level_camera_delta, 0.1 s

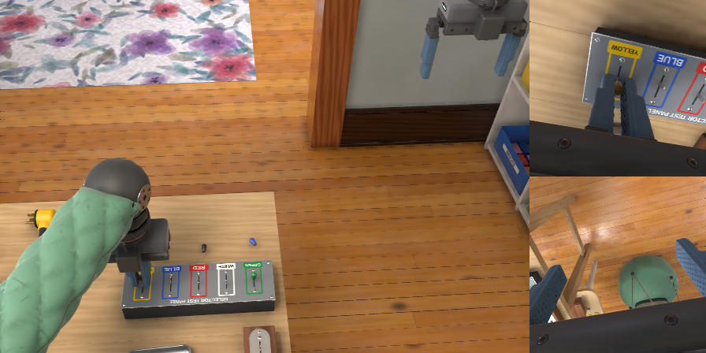R 316 507 736, 0 100 0, 100 0 7, 110. L -195 766 518, 0 100 0, 100 0 7, 8. Camera 830, 1 72 70, 100 -1 0

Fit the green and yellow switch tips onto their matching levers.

R500500500500500500500 L500502500500500500492
